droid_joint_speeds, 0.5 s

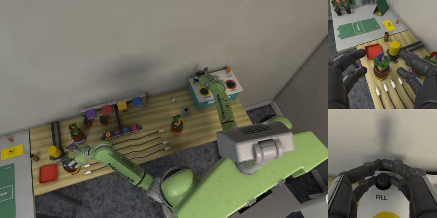R joints 18 -10 51 61 29 -57 89, 681 -347 182, 82 -8 -57, -10 -100 0, 0, tips 19 -6 143, 18 5 143, -18 19 147, -18 -17 147. L joints 29 -26 76 65 136 75 -86, 524 545 282, 48 66 -57, 81 -59 0, 57, tips 18 37 147, 18 -37 147, -18 -37 147, -18 37 147. Torso joints 779. Base. Camera -3 323 1446, 40 -25 -88, -49 -87 2

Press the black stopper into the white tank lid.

[0.00, 0.00, 0.00, 0.00, 0.00, 0.00, 0.00, 1.00, 0.000, -0.008, 0.005, 0.000, 0.013, 0.007, 0.000, 0.014, 0.008, 0.000, -0.014, 0.006, 0.00, 0.00, 0.00, 0.00, 0.00, 0.00, 0.00, 0.55, 0.000, 0.000, 0.000, 0.000, 0.000, 0.000, 0.000, 0.000, 0.000, 0.000, 0.000, 0.000, 0.000, 0.000, 0.000, 0.000]
